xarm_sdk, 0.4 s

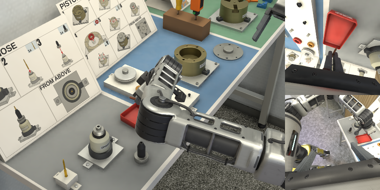R 276 -78 1197, 3 74 -67, 100 2 6, 110. L 594 108 949, 54 -2 -84, -11 99 -9, 5. Camera -112 851 1815, 53 -56 -64, -73 -68 -1
right.set_servo_cartesian([275.7, -78.1, 1197.0, 174.8, -47.5, 94.9])
right.set_gripper_position(850)
left.set_servo_cartesian([593.5, 107.9, 949.5, -173.8, 32.2, -170.6])
left.set_gripper_position(40)

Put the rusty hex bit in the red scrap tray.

right.set_servo_cartesian([275.7, -78.1, 1197.1, 174.8, -47.5, 94.9])
left.set_servo_cartesian([593.8, 98.6, 921.9, -180.1, 32.1, -182.7])
left.set_gripper_position(2)
